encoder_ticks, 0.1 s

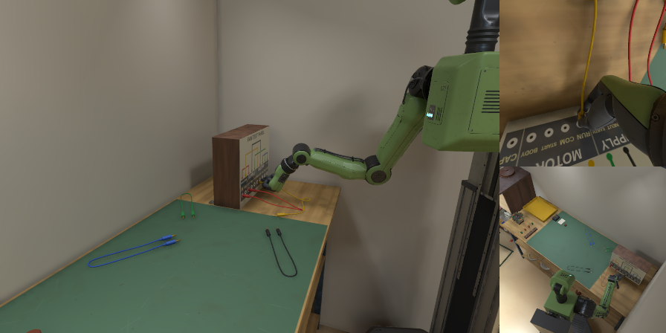R joints 13 16 94 -67 -116, 589 -352 52, 68 -68 -28, 16 51 -85, 0, tips 9 38 124, 17 56 127, 7 45 63, -10 43 56. Torso joints 718. Base. Camera 564 852 478, 7 -96 -28, -100 -7 1
2195,2226,3114,1290,733,0,9,38,124,17,56,127,7,45,63,-10,43,56,718,0,0,2048

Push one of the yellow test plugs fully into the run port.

2206,2225,3099,1293,729,0,19,66,112,21,28,114,7,45,63,-10,43,56,718,0,0,2048
